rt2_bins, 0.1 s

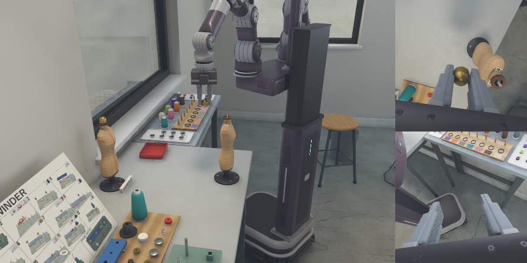R 233 -374 343, 21 73 -65, 96 -28 -2, 60. L -36 580 325, 1 -1 -100, -76 -65 0, 25. Base. Camera -901 1478 756, 65 -64 -41, -71 -70 -3

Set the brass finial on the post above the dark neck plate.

0 128 128 128 128 128 128 91 110 124 128 129 128 146 252 128 128 128
